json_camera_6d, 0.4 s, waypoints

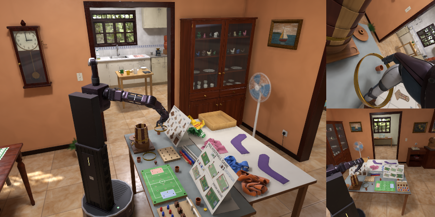R -24 192 2106, 15 87 47, -64 -27 71, 81, tips 17 -14 102, 18 96 101, 4 96 104, -8 33 55, -18 33 50. Base. Camera 1127, -2 -93 -38
{"arm": {"position": [-0.024, 0.192, 2.106], "rotation": [-0.749, 0.414, -0.517, -0.644, -0.274, 0.714], "gripper": 0.081, "thumb": [0.017, -0.014, 0.102], "index": [0.018, 0.096, 0.101], "middle": [0.004, 0.096, 0.104], "ring": [-0.008, 0.033, 0.055], "little": [-0.018, 0.033, 0.050]}, "base": [0.000, 0.000, 0.000]}

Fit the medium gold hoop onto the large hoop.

{"arm": {"position": [-0.043, 0.108, 2.062], "rotation": [-0.442, 0.494, -0.749, -0.892, -0.157, 0.423], "gripper": 0.081, "thumb": [0.018, -0.026, 0.096], "index": [0.018, 0.100, 0.099], "middle": [0.004, 0.104, 0.101], "ring": [-0.008, 0.033, 0.055], "little": [-0.018, 0.032, 0.049]}, "base": [0.000, 0.000, 0.000]}
